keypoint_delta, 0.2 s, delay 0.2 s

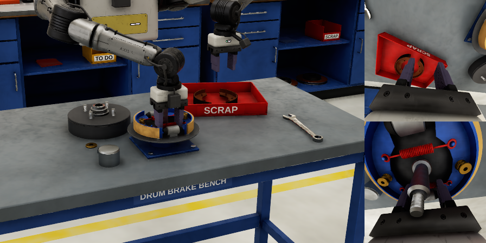R -30 593 1531, 0 100 1, 91 0 40, 49. L 138 494 1768, 0 100 0, -92 0 -40, 46. Base. Camera 682, 1 36 93, 100 -1 0

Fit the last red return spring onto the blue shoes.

R500500500491500496509500504 B500500500
